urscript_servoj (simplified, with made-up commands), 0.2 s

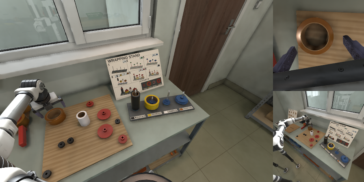R joints -95 90 95 70 94 73 151, 591 585 98, 15 18 -97, 80 -60 1, 110. Torso joints 580. Base. Camera 252 17 658, 72 15 -67, 20 -98 0
servoj([-1.6513, 1.5768, 1.6505, 1.2182, 1.6417, 1.2804, 2.6332])
rq_move(0)
set_torso([0.580])
set_base([0.000, 0.000, 0.0000])

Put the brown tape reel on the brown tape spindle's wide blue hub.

servoj([-1.6312, 1.5654, 1.6525, 1.1473, 1.6452, 1.2625, 2.6652])
